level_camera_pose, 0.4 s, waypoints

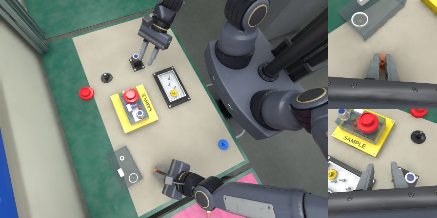R -28 578 383, -36 77 -52, -83 -1 56, 32. L 27 666 -31, -60 77 21, 33 0 94, 10. Camera 687, 7 95 30, 100 -7 0
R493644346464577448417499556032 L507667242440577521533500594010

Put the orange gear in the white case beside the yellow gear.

R473642361448574458438500579032 L507665243440577521534500594000
